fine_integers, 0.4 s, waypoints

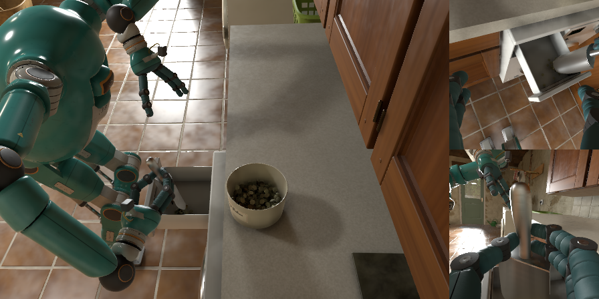R 391 -394 34, 24 95 18, 95 -27 13, 10, tips 0 -13 145, 12 14 146, -12 14 146. L 386 -168 88, 43 -41 -81, -45 -87 20, 126, tips 0 75 145, 12 -74 147, -12 -74 147. Camera 594 -954 677, -5 71 -70, 100 3 -5
39055,-39375,3444,-11942,-10622,-15865,960,0,-1301,14475,1152,1375,14581,-1152,1364,14599,38593,-16782,8815,26504,-5522,7543,12610,0,7514,14544,1151,-7406,14654,-1151,-7406,14654

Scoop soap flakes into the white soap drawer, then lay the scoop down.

39334,-39291,2984,-11633,-10525,-16081,0,0,1613,12771,1152,-1219,13278,-1151,-1174,13335,38763,-16822,8729,26508,-5528,7515,12610,0,7514,14544,1151,-7406,14654,-1152,-7407,14654
